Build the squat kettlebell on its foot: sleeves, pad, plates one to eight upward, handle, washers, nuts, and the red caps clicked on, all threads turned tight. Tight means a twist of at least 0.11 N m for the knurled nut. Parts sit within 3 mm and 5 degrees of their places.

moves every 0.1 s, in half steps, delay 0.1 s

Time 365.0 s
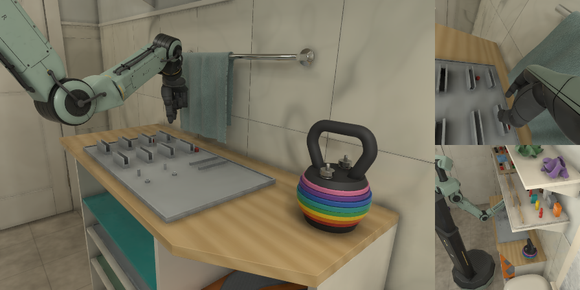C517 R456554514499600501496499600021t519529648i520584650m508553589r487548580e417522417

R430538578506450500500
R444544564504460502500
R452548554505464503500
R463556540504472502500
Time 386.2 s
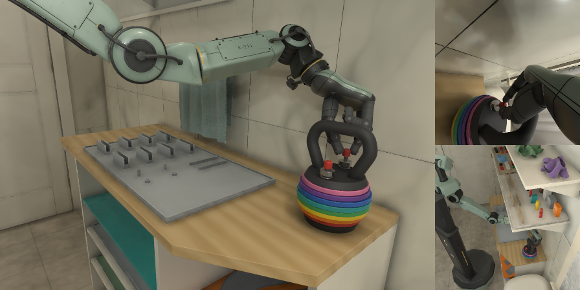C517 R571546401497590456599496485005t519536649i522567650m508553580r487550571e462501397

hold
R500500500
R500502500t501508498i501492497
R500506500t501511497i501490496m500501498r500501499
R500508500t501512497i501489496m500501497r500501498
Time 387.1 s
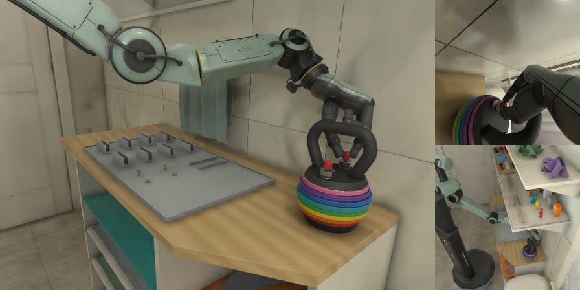C517 R571548401498590456599495485004t518537649i522566650m508554577r487551568e462501397

R502516499502500511500t504517495i502484494
R503514500498500510500t505519494i503482493
R498512501487500498500t506522493i504481492r500501499
R496512501490500488500t506525492i504479491
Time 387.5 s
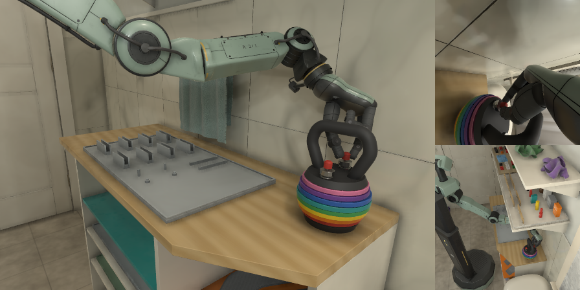C517 R572549401494589455599499485004t517536648i522565650m509554576r487551568e464497398

R494512500501500483500
R496508495514500488500
R499508493518498503500t508523493
R503510495511498509500
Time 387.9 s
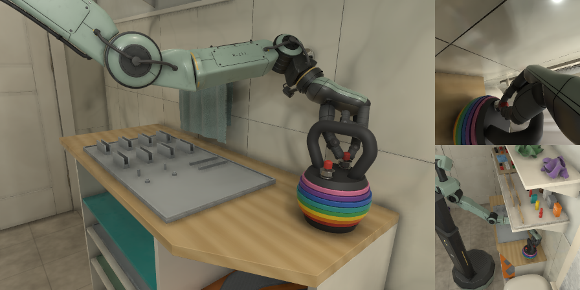C517 R571549402502590456598490485001t516539648i527564650m509554576r487552567e459504396

R503510497497500508500
R502506499491502505500t510523493
R502498499494500502500
R502492499
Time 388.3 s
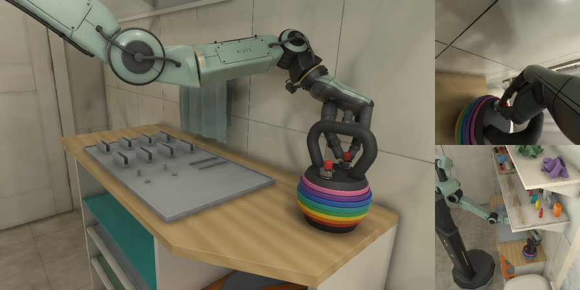C517 R571549401498590457599495485002t516538648i527564650m509554576r487552567e462501396

R500490497
R502488499t510524492
R502490499
hold
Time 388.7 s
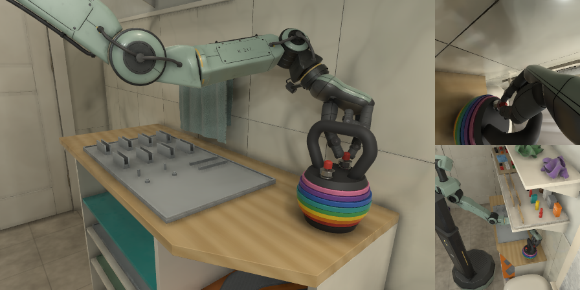C517 R571548401497590456599496486002t519538648i527564650m509554576r487552567e461501396

hold
hold
R500496500t504513496i499488495
R500498500t499500500i500500501
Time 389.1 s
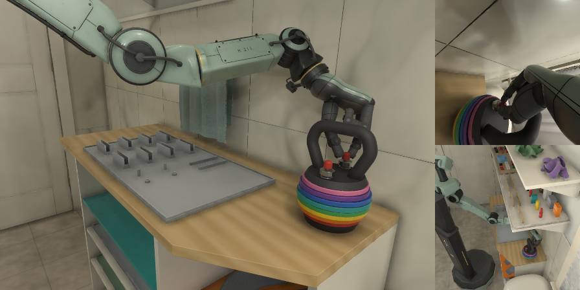C517 R571548401498590456599496486003t521537649i527564650m509554576r487552567e461501396

Rt499500500i500501500
R502494499t499500500
R507474496t500500499i500501499
R515446493
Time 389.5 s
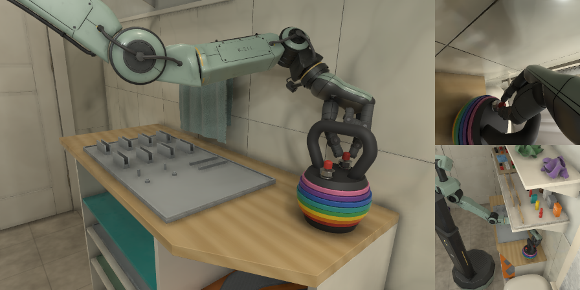C517 R572547401498590456599495486006t520535649i527566650m509554576r487552567e462501396

R521426485t500496500i499507500m500499503r500499502
R525416474t500493500i497512500m500499507r500497507
R524406469t500495500i496512500m500498509r500497508
R519402470t500499500i496508500m499499508r500498508
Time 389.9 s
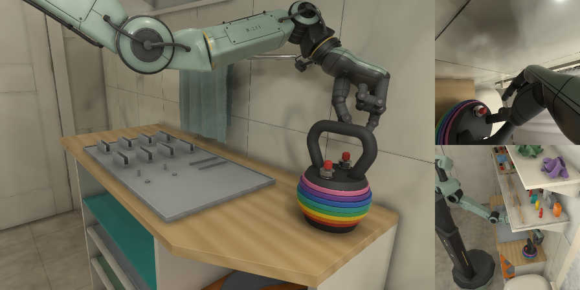C517 R576532397498590456599495486011t520532649i526572650m509553579r487551570e467495396

R515410471t499502500i496503500m499500506r500499506
R513426475m500501504
R507458486r500500502
Rt500501500m500501502r500500501
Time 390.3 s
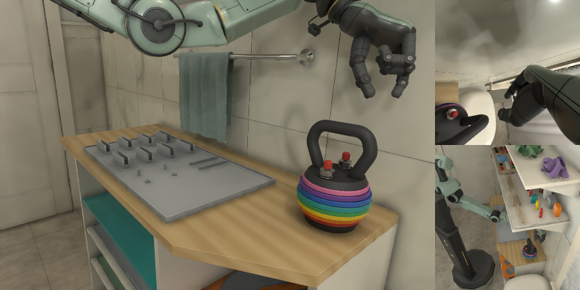C517 R580513391498590456599495486015t519532648i521580650m508552588r487548579e472487394

R500500500
hold
hold
hold
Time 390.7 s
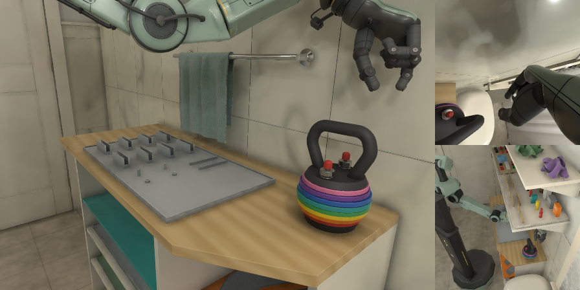C517 R580511391498590456599496486015t519532648i520580650m508553590r487548579e473486393

hold
hold
hold
hold
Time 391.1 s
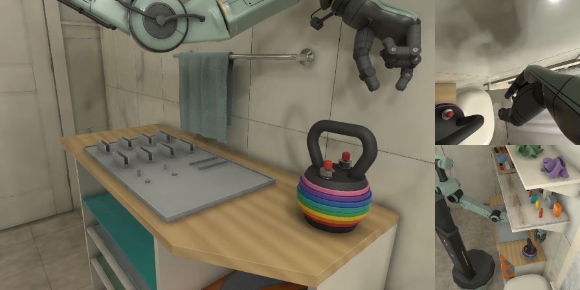C517 R580511391498590456599496486015t519532648i520580650m508553590r487548579e473486393

hold
hold
hold
hold
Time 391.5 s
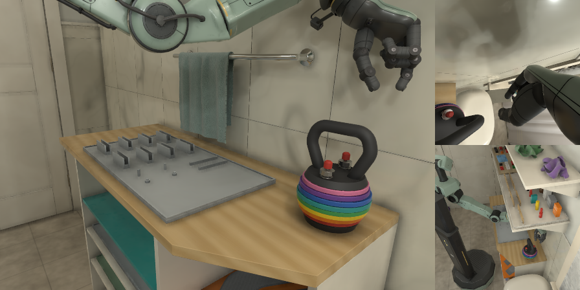C517 R580511391498590456599496486015t519532648i520580650m508553590r487548579e473486393

done
